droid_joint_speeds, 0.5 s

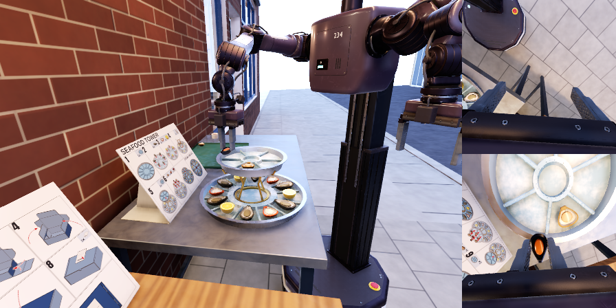R joints 98 -4 -116 55 -72 21 116, 571 18 248, 0 0 -100, -58 82 0, 27. L joints 26 134 -55 144 -47 9 117, 213 414 277, 0 0 -100, 0 100 0, 110. Torso joints 846. Base. Camera 852 731 482, -36 -87 -33, -92 39 -5

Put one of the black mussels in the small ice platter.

[-0.01, -0.03, -0.02, -0.05, 0.00, 0.02, -0.02, 0.80, -0.01, -0.02, 0.01, -0.02, 0.00, 0.00, -0.01, 0.00, 0.000, -0.133, -0.269, 0.328]
